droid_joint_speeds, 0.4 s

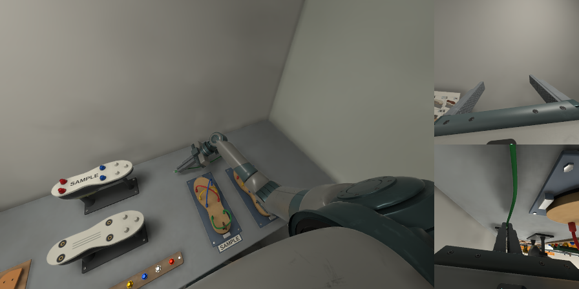R joints 22 13 -13 79 68 -79 105, 628 -75 875, 14 79 -59, -99 14 -5, 4. L joints -28 42 68 144 -106 52 23, 430 512 1354, 99 -9 -7, -7 -96 28, 128. Torso joints 878. Base. Head -27 49. Camera 124 -33 1601, 59 -30 -75, -45 -89 0

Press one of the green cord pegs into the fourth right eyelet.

[-0.27, 0.33, 0.04, 0.77, 0.07, 0.09, -0.82, 1.00, 0.00, 0.00, 0.00, -0.01, 0.00, 0.00, 0.00, 0.00, 0.000, 0.000, 0.000, 0.000, 0.00, 0.00]
